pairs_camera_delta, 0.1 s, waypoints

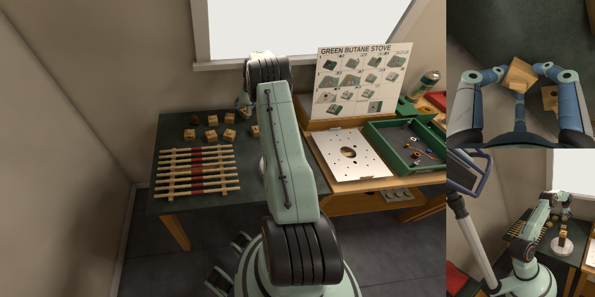R 115 -191 1000, -2 54 84, -82 47 -32, 47, tips 0 -29 146, 29 14 146, -30 15 146. Base. Head -52 51. Camera 682, 0 -63 -78

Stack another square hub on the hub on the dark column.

position x=+0 y=-2 z=-11 rotation rx=+0.0 ry=+0.0 rz=-0.3 grip=-15 thumb thumb_x=+0 thumb_y=+2 thumb_z=-1 index index_x=-8 index_y=-2 index_z=-2 middle middle_x=+8 middle_y=-2 middle_z=-2 | base forward=+0 left=+0 turn_left=+0.0 | head pan=+0.4 tilt=+0.0
